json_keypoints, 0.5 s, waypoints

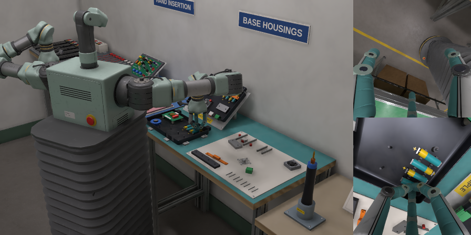R 484 -222 817, 0 0 -100, 91 -42 0, 0, tips 0 -6 145, 5 3 146, -5 3 146. L 219 421 1041, 0 0 -100, 56 -83 0, 142, tips 0 82 147, 71 -41 147, -71 -41 147. Base. Camera -1076 -987 1711, 78 44 -44, 48 -88 -2
{"right": {"points": [483.4, -222.5, 936.7, 474.6, -218.1, 816.7, 492.7, -226.6, 816.7], "thumb": [0.0, -5.6, 144.9], "index": [4.6, 3.0, 146.3], "middle": [-5.1, 2.5, 146.1]}, "left": {"points": [219.3, 421.2, 1161.0, 265.0, 354.0, 1041.1, 173.9, 488.1, 1040.8], "thumb": [0.0, 82.0, 146.6], "index": [71.1, -41.0, 146.5], "middle": [-71.1, -41.0, 146.5]}, "base": [0.0, 0.0, 0.000]}

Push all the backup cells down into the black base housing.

{"right": {"points": [479.8, -221.2, 920.7, 450.7, -207.5, 800.6, 509.7, -235.1, 800.8], "thumb": [0.0, 21.6, 123.9], "index": [-30.3, -17.9, 109.3], "middle": [30.9, -17.3, 110.1]}, "left": {"points": [218.8, 421.8, 1160.8, 264.5, 354.6, 1040.9, 173.4, 488.7, 1040.6]}, "base": [0.0, -0.1, 0.000]}
